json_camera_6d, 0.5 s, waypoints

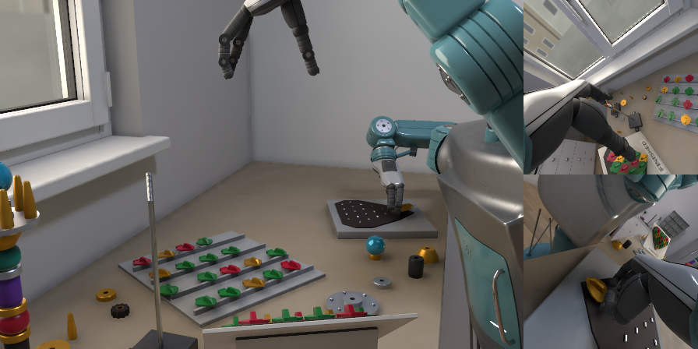R 328 100 1328, 5 99 16, -8 16 -98, 3, tips 18 35 101, 18 62 107, 7 43 74. L 13 -149 747, 1 97 26, 100 -3 6, 96, tips 15 12 123, 21 -106 124, 4 -106 125. Base. Camera 464, -1 -97 -26
{"right": {"position": [0.328, 0.100, 1.328], "rotation": [0.996, -0.040, -0.085, -0.077, 0.164, -0.984], "gripper": 0.003, "thumb": [0.018, 0.035, 0.101], "index": [0.018, 0.062, 0.107], "middle": [0.007, 0.043, 0.074]}, "left": {"position": [0.013, -0.149, 0.747], "rotation": [-0.061, -0.257, 0.965, 0.998, -0.028, 0.055], "gripper": 0.096, "thumb": [0.015, 0.012, 0.123], "index": [0.021, -0.106, 0.124], "middle": [0.004, -0.106, 0.125]}, "base": [0.000, 0.000, 0.000]}

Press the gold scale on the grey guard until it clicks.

{"right": {"position": [0.321, 0.072, 1.314], "rotation": [0.994, -0.037, -0.107, -0.100, 0.147, -0.984], "gripper": 0.017, "thumb": [0.017, 0.022, 0.113], "index": [0.018, 0.064, 0.107], "middle": [0.006, 0.043, 0.074]}, "left": {"position": [0.012, -0.149, 0.748], "rotation": [-0.061, -0.256, 0.965, 0.998, -0.028, 0.055], "gripper": 0.096, "thumb": [0.015, 0.012, 0.123], "index": [0.021, -0.106, 0.124], "middle": [0.004, -0.106, 0.125]}, "base": [0.000, 0.000, 0.000]}
